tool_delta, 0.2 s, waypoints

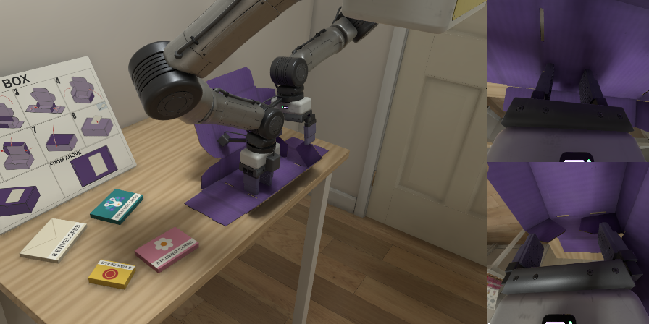R 157 528 1051, 14 98 -11, -77 18 61, 94. L 64 594 911, 0 100 0, 62 0 78, 44. Base. Camera 1408, 2 51 86, 100 -5 0

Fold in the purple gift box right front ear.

R500498509496501500477 L499500505500500500501 B500500500
